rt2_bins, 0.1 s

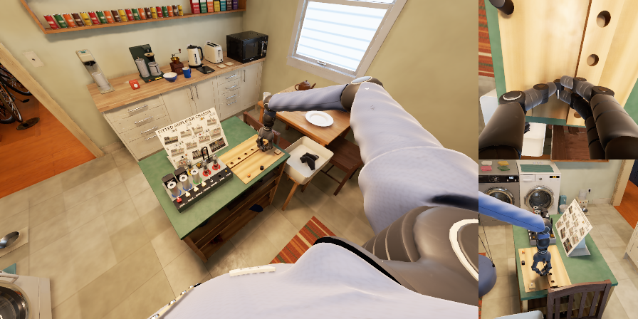R 884 -433 892, 1 0 -100, 88 47 1, 5, tips 0 -15 176, 15 13 178, -15 12 178. Base. Head -17 49. Camera 149 -15 1717, 62 -20 -76, -29 -96 1

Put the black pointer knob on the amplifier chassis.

0 127 132 143 128 128 131 255 128 128 128 128 128 128 128 128 128 128 128 128 128 128
